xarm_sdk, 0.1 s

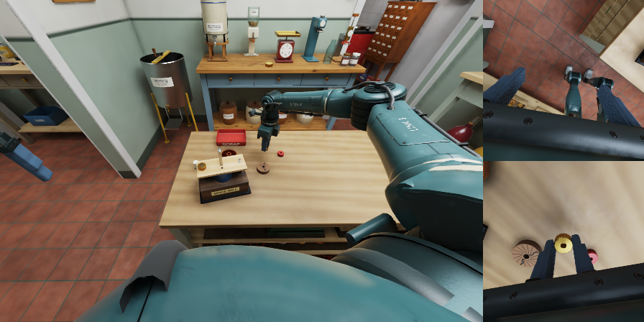R 567 -342 60, 1 0 -100, 63 -78 0, 26. L 421 292 300, 0 0 -100, 0 -100 0, 110. Base. Head -23 46. Camera 104 -31 528, 64 -27 -72, -39 -92 0
right.set_servo_cartesian([567.4, -342.2, 60.1, 179.9, -0.4, 38.9])
right.set_gripper_position(200)
left.set_servo_cartesian([420.8, 292.0, 299.7, -180.0, 0.0, 0.1])
left.set_gripper_position(850)
base.move(0.0, 0.0, 0.0)
head.move(-22.8, 45.8)

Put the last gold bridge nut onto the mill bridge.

right.set_servo_cartesian([560.3, -330.6, 91.1, 179.9, -0.4, 66.4])
right.set_gripper_position(114)
head.move(-22.7, 45.7)
